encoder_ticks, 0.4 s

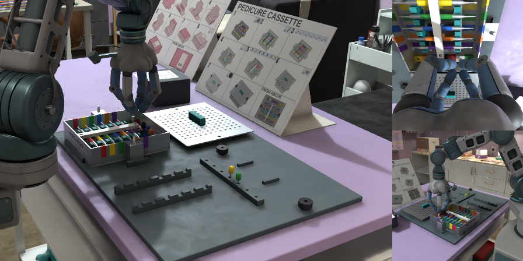R joints 50 -88 24 95 1 61 -8, 494 123 84, 2 0 -100, 71 71 1, 16, tips 0 -17 157, 16 0 157, 0 18 158, -16 0 157. Torso joints 553. Base. Camera -19 -1006 544, 48 79 -39, 86 -51 2
2612,1050,2316,3129,2065,2737,1954,16,0,-17,157,16,0,157,0,18,158,-16,0,157,553,0,0,2048

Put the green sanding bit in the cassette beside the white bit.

2682,1104,2282,3160,2061,2739,1835,18,0,-18,158,18,0,158,0,19,157,-18,0,158,553,0,0,2048
